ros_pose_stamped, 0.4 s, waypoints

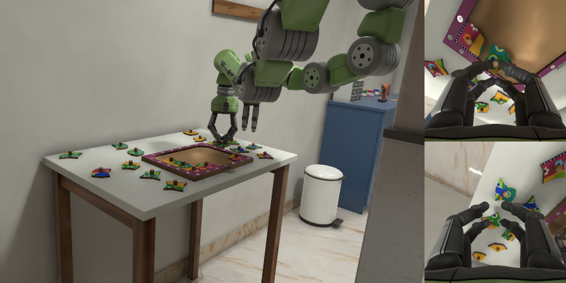R 527 -312 76, 0 0 -100, -50 87 0, 20, tips 18 -18 147, 18 19 147, -18 18 146, -18 -18 146. L 505 -119 64, 0 0 -100, 76 64 1, 7, tips 18 12 146, 18 -11 147, -18 -6 146, -18 6 146. Base. Camera -231 803 363, 62 -74 -26, -75 -66 7
right_pose: {position: {x: 0.5272, y: -0.3121, z: 0.0758}, orientation: {x: -0.258, y: 0.966, z: 0.000, w: 0.001}}
right_gripper: {position: 0.0202}
right_thumb: {thumb_x: 0.0184, thumb_y: -0.0177, thumb_z: 0.1468}
right_index: {index_x: 0.0184, index_y: 0.0185, index_z: 0.1471}
right_middle: {middle_x: -0.0184, middle_y: 0.0176, middle_z: 0.1463}
right_ring: {ring_x: -0.0184, ring_y: -0.0175, ring_z: 0.1461}
left_pose: {position: {x: 0.5051, y: -0.1192, z: 0.0639}, orientation: {x: 0.422, y: 0.907, z: 0.002, w: 0.001}}
left_gripper: {position: 0.0073}
left_thumb: {thumb_x: 0.0184, thumb_y: 0.0118, thumb_z: 0.1465}
left_index: {index_x: 0.0184, index_y: -0.0115, index_z: 0.1466}
left_middle: {middle_x: -0.0184, middle_y: -0.0058, middle_z: 0.1456}
left_ring: {ring_x: -0.0184, ring_y: 0.0060, ring_z: 0.1456}
base: {forward: 0.0000, left: 0.0000, turn_left: 0.000}

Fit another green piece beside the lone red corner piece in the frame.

right_pose: {position: {x: 0.5311, y: -0.3121, z: 0.0737}, orientation: {x: -0.258, y: 0.966, z: 0.001, w: 0.000}}
right_gripper: {position: 0.0210}
right_thumb: {thumb_x: 0.0184, thumb_y: -0.0181, thumb_z: 0.1470}
right_index: {index_x: 0.0184, index_y: 0.0186, index_z: 0.1470}
right_middle: {middle_x: -0.0184, middle_y: 0.0173, middle_z: 0.1463}
right_ring: {ring_x: -0.0184, ring_y: -0.0165, ring_z: 0.1461}
left_pose: {position: {x: 0.5091, y: -0.1192, z: 0.0620}, orientation: {x: 0.422, y: 0.907, z: 0.001, w: 0.000}}
left_gripper: {position: 0.0000}
left_thumb: {thumb_x: 0.0184, thumb_y: 0.0052, thumb_z: 0.1436}
left_index: {index_x: 0.0184, index_y: -0.0013, index_z: 0.1417}
left_middle: {middle_x: -0.0184, middle_y: 0.0019, middle_z: 0.1420}
left_ring: {ring_x: -0.0184, ring_y: -0.0017, ring_z: 0.1420}
base: {forward: -0.0110, left: 0.0000, turn_left: 0.000}
